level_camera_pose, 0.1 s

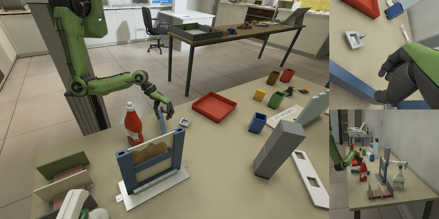R -2 521 588, 0 92 -40, 100 -1 -1, 29, tips 15 25 125, 24 68 126, 6 69 125, -10 40 66. Base. Camera 1517, 1 63 78, 100 -1 0
R500630397500592460600499499029t500500500i500500500m500500500r500500500 B500500500

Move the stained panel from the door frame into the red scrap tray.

R499621388494591460599500484027t500500499i500500499m500499500r500500499
